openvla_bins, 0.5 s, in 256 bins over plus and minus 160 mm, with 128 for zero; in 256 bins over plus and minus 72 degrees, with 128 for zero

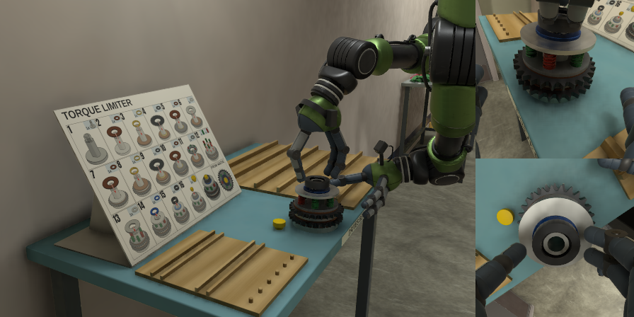R 159 27 914, 0 96 28, 90 -12 42, 55, tips 0 -36 145, 12 36 147, -12 36 146. L 225 81 964, -85 38 -37, -48 -24 85, 126, tips 0 75 146, 12 -74 147, -12 -74 147. Base. Camera 392, 0 -96 -28

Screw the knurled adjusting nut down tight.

128 131 129 128 128 128 111 128 128 128 128 128 128 128 128 128 92 144 113 128 128 128 255 128 128 128 128 128 128 128 128 128 128 128 128
